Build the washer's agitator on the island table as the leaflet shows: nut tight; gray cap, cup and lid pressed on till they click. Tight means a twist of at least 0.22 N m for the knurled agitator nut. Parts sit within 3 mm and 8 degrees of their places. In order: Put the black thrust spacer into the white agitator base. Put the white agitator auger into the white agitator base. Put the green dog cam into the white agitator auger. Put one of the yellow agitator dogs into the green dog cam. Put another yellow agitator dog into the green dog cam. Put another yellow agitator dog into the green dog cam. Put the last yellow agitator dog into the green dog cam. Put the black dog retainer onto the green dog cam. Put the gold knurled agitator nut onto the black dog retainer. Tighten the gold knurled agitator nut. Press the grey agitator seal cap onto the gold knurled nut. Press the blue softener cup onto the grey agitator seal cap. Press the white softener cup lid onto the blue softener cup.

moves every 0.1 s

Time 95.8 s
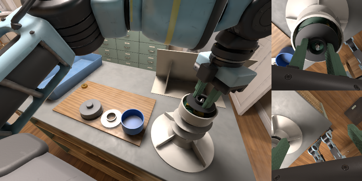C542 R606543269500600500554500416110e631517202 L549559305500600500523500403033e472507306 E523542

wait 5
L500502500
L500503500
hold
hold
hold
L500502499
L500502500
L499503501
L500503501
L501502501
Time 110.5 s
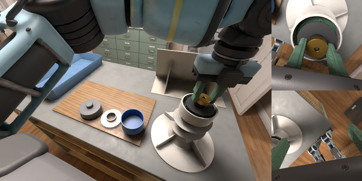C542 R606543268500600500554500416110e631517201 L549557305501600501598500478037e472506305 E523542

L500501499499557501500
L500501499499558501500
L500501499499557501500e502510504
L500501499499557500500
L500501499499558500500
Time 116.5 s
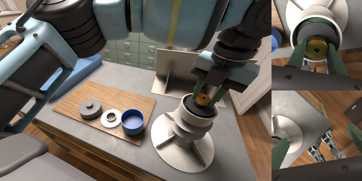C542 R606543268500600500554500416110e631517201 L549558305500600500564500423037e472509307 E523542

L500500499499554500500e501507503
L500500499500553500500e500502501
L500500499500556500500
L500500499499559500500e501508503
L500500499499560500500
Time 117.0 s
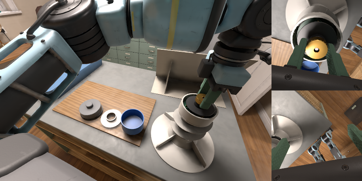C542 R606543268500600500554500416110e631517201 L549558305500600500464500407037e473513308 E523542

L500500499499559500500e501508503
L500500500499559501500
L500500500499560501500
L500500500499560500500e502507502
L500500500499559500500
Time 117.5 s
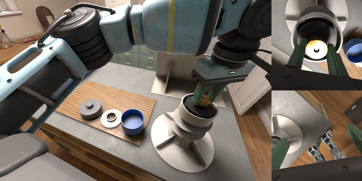C542 R606543269500600500554500416110e631517201 L549558305500600500400500492037e473518310 E523542

L500500500500559501500
L501500500500560501500e503506500
L501500500499559501500
L501500499500556501500e502505500
L501500499500551500500
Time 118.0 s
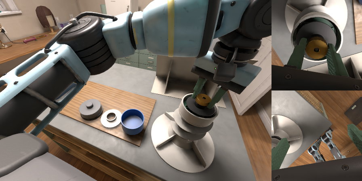C542 R606543268500600500554500416110e631517201 L549558305500600500445500584037e474521310 E523542

L501500499500538500500
L500500499500519500500
hold
hold
L501500499500482500510e499496499
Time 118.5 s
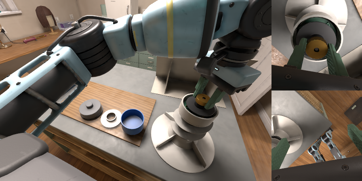C542 R606543268500600500554500416110e631517201 L549558305500600500466500594037e475523311 E523542

L501500499500463500508
L500500500500451500500e498494499
L499501501500445500500
L499500501500442500500e498493499
L500500500500442500500
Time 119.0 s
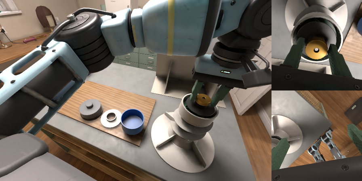C542 R606543268500600500554500416110e631517201 L549558305500600500403500525045e474520310 E523542

L500500500501442500500e499492498
L500500500501442500500
L500500500500443500500e500490497
L500500500500442500500
L500499500500442500500
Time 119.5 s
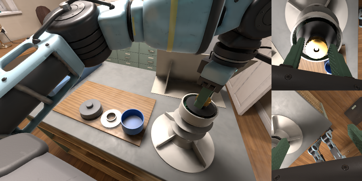C542 R606543269500600500554500416110e631517202 L549558305500600500433500426045e473515309 E523542

L500500500500442500500e500492497
L500500501500442500500
L500500500501442500500e499490496
L499500500501442500500
L500500499500443500500e498490496
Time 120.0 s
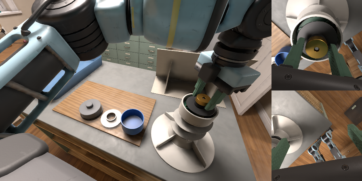C542 R606543268500600500554500416110e631517202 L549558305500600500535500406045e472511307 E523542

L500500500500443500500
L500500500500442500500e499488494
L500500500500442500500
L500499501501442500500
L500500501501442500500e499488493
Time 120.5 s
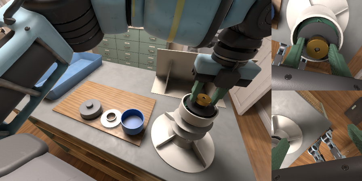C542 R606543268500600500554500416110e631517202 L549558305500600500599500487045e472505305 E523542

L500500500501443499500
L499500500500442500500e500487492
L499500500500444500500
L500500500501449500500
L500500500501460500486e501490492
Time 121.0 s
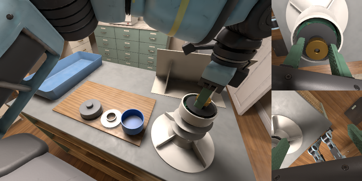C542 R606543269500600500554500416110e631517201 L549559305499600500564500577045e472499300 E523542

L500500500500493500500
L500499500499527500500
L500500499499548500500e498510508
L500500499499557500500
L500500499499560500494e499513509
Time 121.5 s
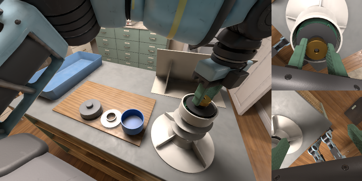C542 R606543268500600500554500416110e631517201 L549558305500600501597500523035e472501302 E523542

L500500499499560500500
L500500499499559500500e500513508
L499500499499559501500
L499500499499560501500e501512506
L499500499499560501500
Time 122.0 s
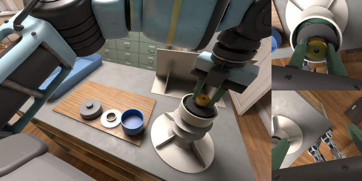C542 R606543268500600500554500416110e631517201 L549558305501600500563500422035e472508306 E523542

L499500499499560501500e502510504
L499500499499559501500
L499500500500559501500e502509503
L499500500500559501500
L499500500499560501500e502510503
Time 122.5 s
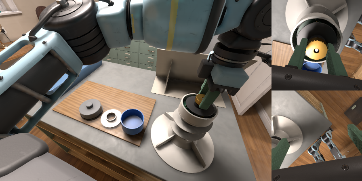C542 R606543268500600500554500416110e631517202 L549558304500600500458500409035e473514309 E523542

L499500501499560501500
L500500501500559500500e502507502
L500500500499559500500
L501500500499560500500e502505501
L501500500500559500500
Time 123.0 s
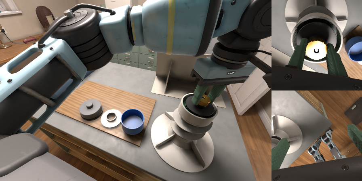C542 R606543269500600500554500416110e631517201 L549559305500600500400500498035e473518310 E523542

L501500500500559500500
L501500500500560500500e503507501
L501500500500560500500
L501500499500559501500e502505500
L501499499500553501500
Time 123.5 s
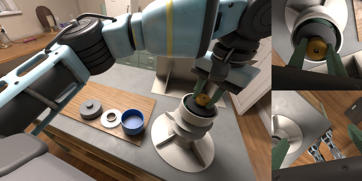C542 R606543268500600500554500416110e631517201 L549559305500600500453500588035e474522311 E523542

L501499499500545501500
L501499499500527500500
hold
hold
hold
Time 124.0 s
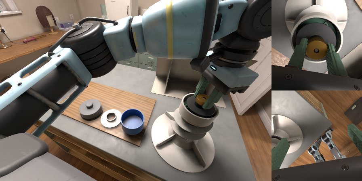C542 R606543268500600500554500416110e631517201 L549559305500600500484500599035e475523311 E523542

L501499499500481500510e500493498
L501500499500462500500
L500500499500450500500e496484497
L500500500500443500500
L499499501500441500500e498487497
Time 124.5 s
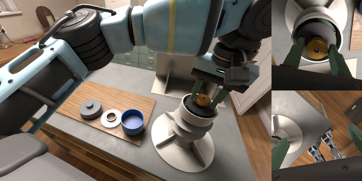C542 R606543269500600500554500416110e631517202 L549559305500600500417500556045e474518310 E523542

L500501500500441500500
L500500500501441500500e498490497
L500500500501440500500
L499500500500440500500
L500500500500442500500e498491497
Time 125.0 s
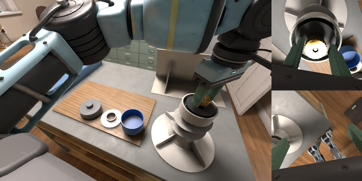C542 R606543269500600500554500416110e631517202 L549559305500600500413500450045e473514309 E523542

L500500500500444500500
L500499500501446500500
L500500500501446500500
L500500500500444500500
L500500500500441500500e499490495
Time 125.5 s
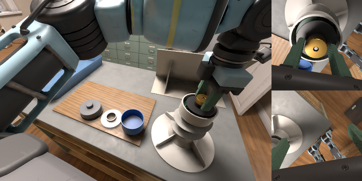C542 R606543269500600500554500416110e631517201 L549559305500600500500500400045e472510307 E523542

L500500501501440500500
L500500500501441500500e500489494
L500500500500441499500
L499500501500441500500e499487493
L499500501500441500500
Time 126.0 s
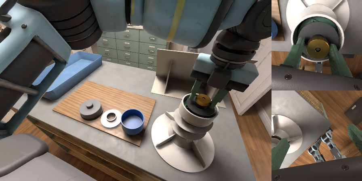C542 R606543269500600500554500416110e631517201 L549559305500600500590500456045e472504304 E523542

L500499500501440500500e500486490
L500500500501441500500
L500500500500441500500e501486489
L500500500500441500500
L500500500501445500500e500495496
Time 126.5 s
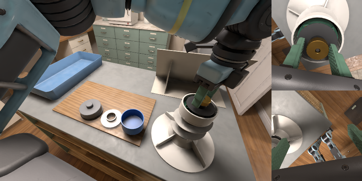C542 R606543269500600500554500416110e631517202 L549559305500600500579500561045e473496298 E523542

L500500500501452500486e499501501
L500500500500482500500
L500500500500519500500
L500500500500543500500
L500500499499555500500e499513510
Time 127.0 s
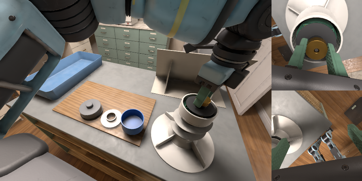C542 R606543268500600500554500416110e631517201 L549559305500600501587500550035e472499301 E523542

L500500499499559500494
L500500499499559500500e499512508
L500500499499560500500
L499500499499560500500e499512508
L499500499499559501500
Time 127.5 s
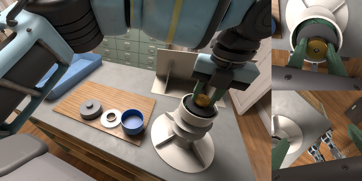C542 R606543269500600500554500416110e631517201 L549559305501600501583500444035e472506305 E523542

L499500499499559501500e500510505
L499500499499560501500
L499500499499560501500
L499500499499559501500e502511504
L500500500499559500500
